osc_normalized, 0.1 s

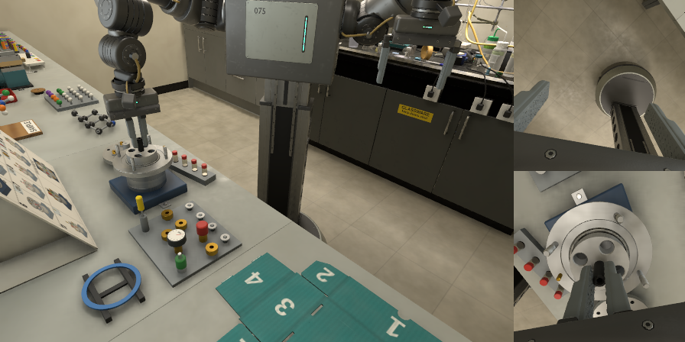R 559 -249 149, 0 0 -100, 72 -69 0, 13. L 424 345 323, 0 0 -100, 0 -100 0, 110. Base. Camera 1168 205 517, -82 -21 -53, -26 96 3

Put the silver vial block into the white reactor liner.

[0.002, -0.001, -0.013, 0.000, 0.000, 0.000, 0.99, 0.000, 0.000, 0.000, 0.000, 0.000, 0.000, -1.00, 0.000, 0.000, 0.000]
